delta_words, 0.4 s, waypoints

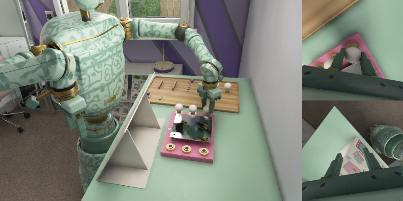R -250 418 515, 0 100 0, -72 0 69, 53. L 228 624 874, -1 100 -1, 49 -1 -87, 38. Base. Camera 700, -4 54 84, 100 7 0

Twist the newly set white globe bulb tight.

R right 0 L left 1 down 1 tipnear 1 cw 50 tipright 1 close 4 B500500500
